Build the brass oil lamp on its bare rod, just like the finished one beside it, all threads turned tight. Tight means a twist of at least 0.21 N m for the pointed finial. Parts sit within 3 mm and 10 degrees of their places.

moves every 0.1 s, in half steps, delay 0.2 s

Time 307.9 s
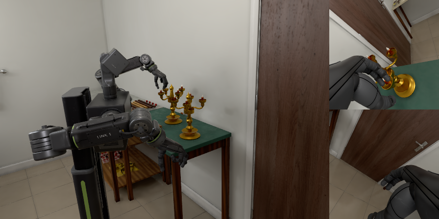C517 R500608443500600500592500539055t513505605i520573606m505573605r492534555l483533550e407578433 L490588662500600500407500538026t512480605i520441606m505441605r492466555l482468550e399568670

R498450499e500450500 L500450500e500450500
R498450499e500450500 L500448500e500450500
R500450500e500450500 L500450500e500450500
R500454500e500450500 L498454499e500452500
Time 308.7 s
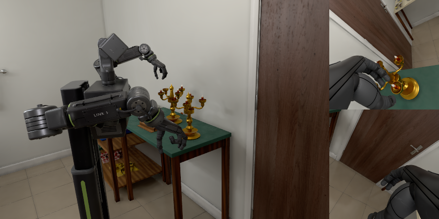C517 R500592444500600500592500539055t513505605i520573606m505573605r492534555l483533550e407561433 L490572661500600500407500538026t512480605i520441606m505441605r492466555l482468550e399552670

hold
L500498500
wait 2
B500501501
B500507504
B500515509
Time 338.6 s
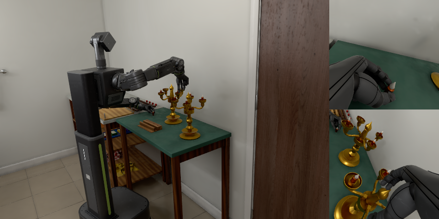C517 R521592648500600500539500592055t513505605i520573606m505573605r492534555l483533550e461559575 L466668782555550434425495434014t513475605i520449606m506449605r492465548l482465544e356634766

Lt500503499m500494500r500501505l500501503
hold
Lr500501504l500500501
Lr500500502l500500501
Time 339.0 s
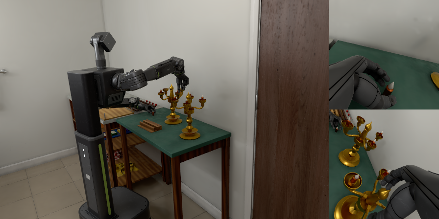C517 R521592648500600500539500592055t513505605i520573606m505573605r492534555l483533550e461559575 L466668782555550434425495434026t513481604i520442605m506442605r492466552l482466547e356634766

Ll500500501
Lr500500501l500500501
Lt500499500l501501502
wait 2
Lt500505500i500496500m500496500
L496498501
L493496504
L489492509
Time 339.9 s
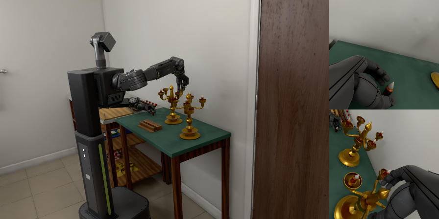C517 R521592648500600500539500592055t513505605i520573606m505573605r492534555l483533550e461559575 L466668782555550434425495434027t513480604i520440605m506440605r492466556l482467550e356634766

L479480523
L470466533502500501500
L470440533509502506500
L481418524517504515500
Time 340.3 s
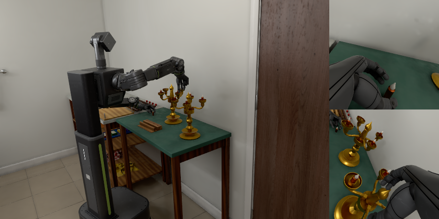C517 R521592648500600500539500592055t513505605i520573606m505573605r492534555l483533550e461559575 L464666783556550434425495434035t513485604i520437605m506437605r492466556l482467550e355634767

L494402509525506523500
L502398499529506529500
L506402491533506530500
L509410488535506530500
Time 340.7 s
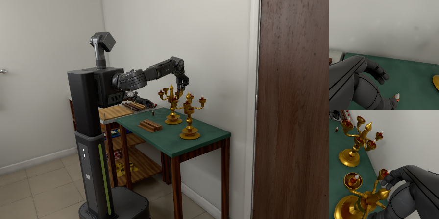C517 R521592648500600500539500592055t513505605i520573606m505573605r492534555l483533550e461559575 L461655788550559437424495435035t513485604i520437605m506437605r492466556l482467550e351627773

L511424484538506529500
L513434483538508529500
L513448483538508527500
L514462481538508527500
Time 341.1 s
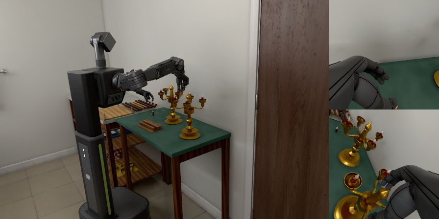C517 R521592648500600500539500592055t513505605i520573606m505573605r492534555l483533550e461559575 L462641787536578449423494436035t513485604i520437605m506437605r492466556l482467550e354618781

L512478478538508527500e551466518
L512490478538508527500e551462518
L512506478539508525500e547460517
L512522478539508525500e546462513
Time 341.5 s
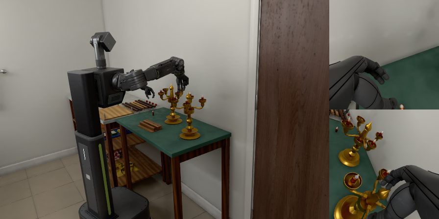C517 R521592648500600500539500592055t513505605i520573606m505573605r492534555l483533550e461559575 L464635784521592466421496439035t513485604i520437605m506437605r492466556l482467550e363613785

L512540480539508523500e545468508
L510554480539508523500e547474502
L507572481539510523500e548478501
L507582481540510521500e551478497
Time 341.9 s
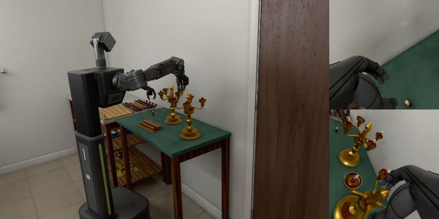C517 R521592648500600500539500592055t513505605i520573606m505573605r492534555l483533550e461559575 L466638781506599487419497441035t513485604i520437605m506437605r492466556l482467550e370606787

L504582485535508518500e549482495
L503572488527506514500e543486493
L500548494518504509500e528490495
hold
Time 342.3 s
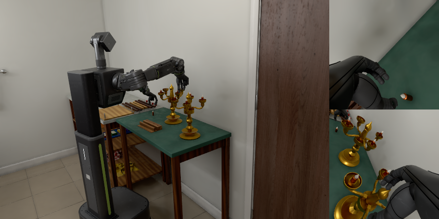C517 R521592648500600500539500592055t513505605i520573606m505573605r492534555l483533550e461559575 L467651779493599510416499445035t513485604i520437605m506437605r492466556l482467550e378603787

hold
hold
hold
L497518503t500497500i500503500m500503500
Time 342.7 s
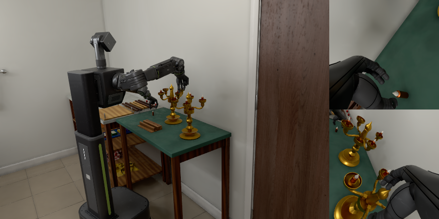C517 R521592648500600500539500592055t513505605i520573606m505573605r492534555l483533550e461559575 L467657778489598518415500447035t513485604i520437605m506437605r492466556l482467550e382602786

L496536507t500495500i500505500m500505500
L494550509i500505500m500505500
L492550508t500496500i500505500m500505500
L492542508t500497500i500505500m500505500
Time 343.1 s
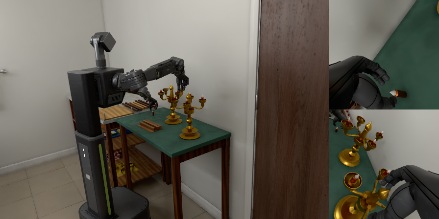C517 R521592648500600500539500592055t513505605i520573606m505573605r492534555l483533550e461559575 L467660779489598518415500447028t513482604i520441605m506441605r492466556l482467550e382603786

L493532504t500497500i500505500m500505500
L495518503t500497500i500505500m500506500
Lt499497500i500505500m500506500
Lt499496500i500505500m500506500
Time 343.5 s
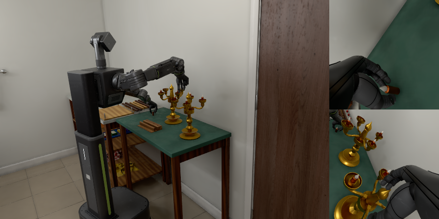C517 R521592648500600500539500592055t513505605i520573606m505573605r492534555l483533550e461559575 L466667780489598518415500447019t513478604i520447605m506447605r492466556l482467550e381606784

Lt500496500i500505500m500506500
Lt500496500i500506500m500506500
Lt500501500i500506500m500501499
Lt500497499i500502499m499503498
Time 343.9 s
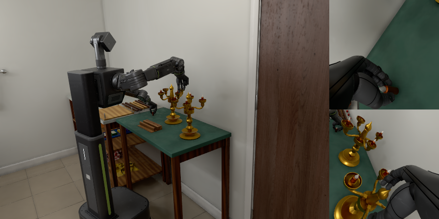C517 R521592648500600500539500592055t513505605i520573606m505573605r492534555l483533550e461559575 L466668780489598518415500447010t512475604i520452606m506453606r492466556l482467550e381607784

Lt501491498i499502498m499504498r500500498l500500499
Lt501491498l500500498
Lr500500497
Li499504499l501500498
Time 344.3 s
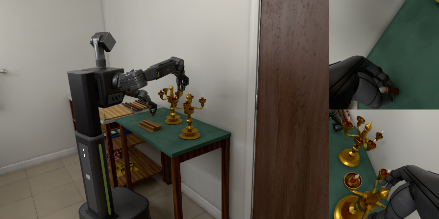C517 R521592648500600500539500592055t513505605i520573606m505573605r492534555l483533550e461559575 L466668780489598518415500447008t512475604i520453605m505455605r492466555l482467549e381607784

L498494499r500500498l501500498
L498482499r500500498
L498462501
L498444499500502500500r500500498l500499499
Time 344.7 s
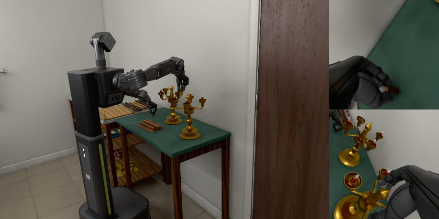C517 R521592648500600500539500592055t513505605i520573606m505573605r492534555l483533550e461559575 L466667780489598518415500447008t513474604i520453606m505455606r492466552l483467547e381607784

L502432499500504500500e500466515
L510420492498508499500e506458514
L520406487498514499500e516438517
L528392481498520499500r500499499l500499499e524420517
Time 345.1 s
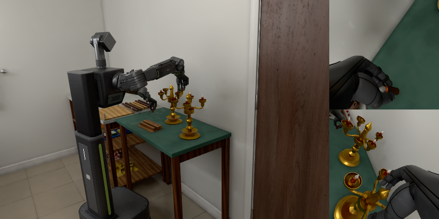C517 R521592648500600500539500592055t513505605i520573606m505573605r492534555l483533550e461559575 L467659780489598518415500448008t513474604i520453606m505455606r492466550l482466545e380604786

L533384478498522499500e531398517
L536380475498522499500e530402510
L537378471496520499500t500492498r499499499e534394503
L538378467496518499500e530404498
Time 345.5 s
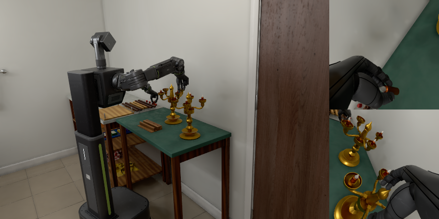C517 R521592648500600500539500592055t513505605i520573606m505573605r492534555l483533550e461559575 L472641777492598518410500457008t513474604i520453606m505455606r492465549l482465545e384592789

L539378465497514497500e534398489
L540380461497512497500e538410481
L541384457497510497500e538410475
L545390450495510496500e542416468
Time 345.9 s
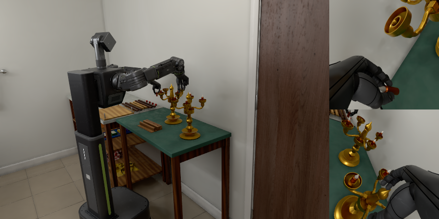C517 R521592648500600500539500592055t513505605i520573606m505573605r492534555l483533550e461559575 L479621772494598517406500466007t512474604i520453606m505455606r491465549l482465544e389575789

L551396441495510496500e548422459
L557416435497510497500e555430451
L563448428499512498500e562452446
L555486436499512498500e558480454
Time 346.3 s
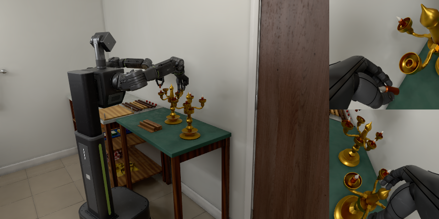C517 R521592648500600500539500592055t513505605i520573606m505573605r492534555l483533550e461559575 L487604763497599515404501472007t512474604i520453606m505455606r491465549l482465544e396560784

L537520454501510498500
L519530476t500491498i499505498m500504498r500499499l500500499
L505524491501504498500
hold
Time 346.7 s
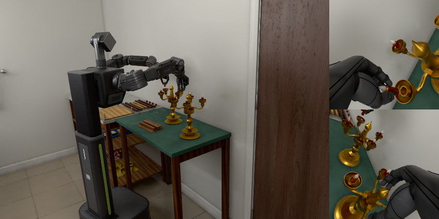C517 R521592648500600500539500592055t513505605i520573606m505573605r492534555l483533550e461559575 L496601754498599515403501478007t512474604i520453606m505455606r491465549l482465544e405555776

Lr500500499
hold
L498498499
hold
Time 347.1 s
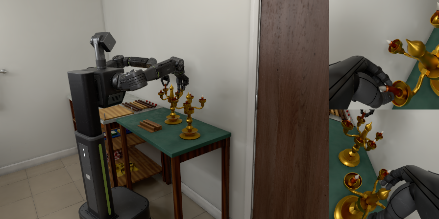C517 R521592648500600500538500592055t513505605i520573606m505573605r492534555l483533550e461559575 L497604753499599515402502479007t512474605i520453605m505455606r491464548l482465543e406557776

L496502501499500498500
L493506502497500497500
L493508502
L495508503
L496510501
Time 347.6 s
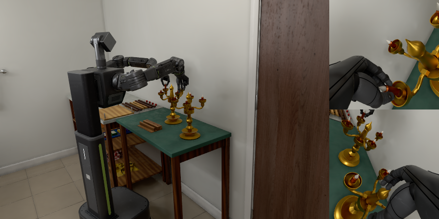C517 R521592648500600500539500592055t513505605i520573606m505573605r492534555l483533550e461559575 L497604753499599514402502479007t512474605i520453605m505455606r491464547l482465543e406557776

L498512499
L498514499
L496514499
L496512499
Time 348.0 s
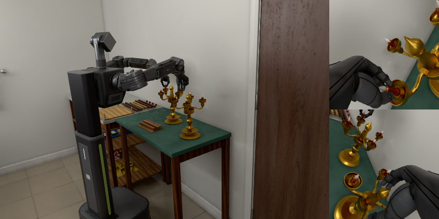C517 R521592648500600500539500592055t513505605i520573606m505573605r492534555l483533550e461559575 L496606753500599513402503479007t512474605i520453605m505455606r491464547l482465543e406558777

L497508497
L499504498
L499502498
Lt501491497i499506498l500500499
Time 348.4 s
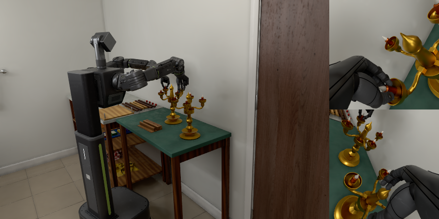C517 R521592648500600500539500592055t513505605i520573606m505573605r492534555l483533550e461559575 L496608753500599513402503479007t512474605i520453605m505455606r491464547l482465543e406560777

hold
hold
Lt501495499i499503499m500502499
L496496499t500500501i499500500m500500501l500500501
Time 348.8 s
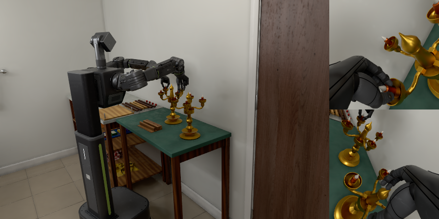C517 R521592648500600500539500592055t513505605i520573606m505573605r492534555l483533550e461559575 L497609753500599513402503479007t512474604i520454605m505455606r491464547l481465543e406560777

L496492499t500501500i500499500m500499500
L497484497t500501500i500498500m500498500
L497468495t500502499i500497499m500497499
L496450493t500503500i500497500m500497500
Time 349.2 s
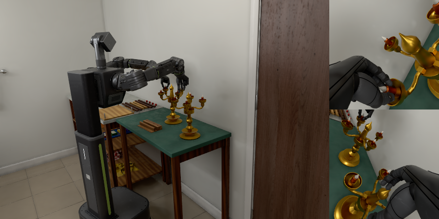C517 R521592648500600500539500592055t513505605i520573606m505573605r492534555l483533550e461559575 L497609753500599513402503479009t512475605i520453606m505454606r491464547l481465543e406560777

L482438491t500507500i500490500m500489500r500500501l501501502
L466430489t501505500r500502505e479458502
L442426486t501502500r500501504l501502503e462448510
L424422483l501501504e445428510
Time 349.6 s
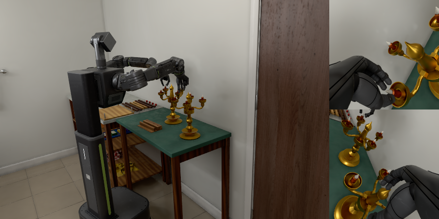C517 R521592648500600500539500592055t513505605i520573606m505573605r492534555l483533550e461559575 L496602752500599513402503479017t512478605i520448605m505449606r491464547l481465544e406557777

L410422482r500500502e433422509
L406422481t500499500l500500503e427414501
L406424479r500500502e424420498
L410428480r500500502e424420490
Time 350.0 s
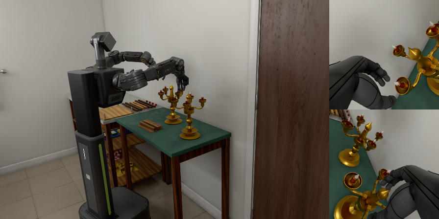C517 R521592648500600500538500592055t513505605i520573606m505573605r492534555l483533550e461559575 L486590749501599514402503479026t513481605i520442605m505442606r491465552l482467548e397546778

L422438483e432438490
L437450487e448456492
L460468493r500500501
hold
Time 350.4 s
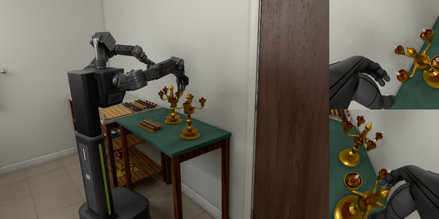C517 R521592648500600500538500592055t513505605i520573606m505573605r492534555l483533550e461559575 L471578746501599514402504479026t513480605i520442605m505442606r491466554l482467550e385533778

Lr500501501
hold
hold
hold
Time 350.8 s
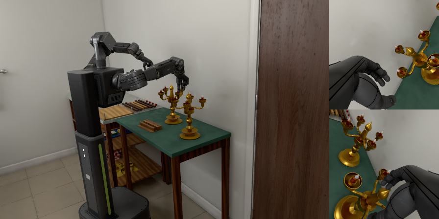C517 R521592648500600500539500592055t513505605i520573606m505573605r492534555l483533550e461559575 L467574745500599513402503479026t513480605i520442605m505442606r492466555l482467550e381530777

hold
hold
hold
L496500499
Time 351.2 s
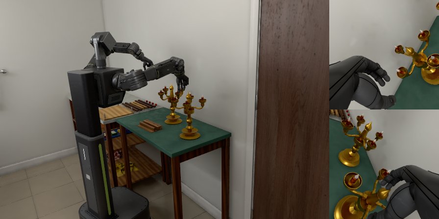C517 R521592648500600500539500592055t513505605i520573606m505573605r492534555l483533550e461559575 L467574745500599513402503479026t513480605i520442605m505442606r492467556l482467550e381530777

hold
hold
hold
hold
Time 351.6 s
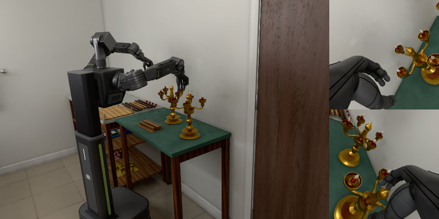C517 R521592648500600500539500592055t513505605i520573606m505573605r492534555l483533550e461559575 L467574745500599513402503479026t513480605i520442605m505442606r492467556l482467550e381530777

done
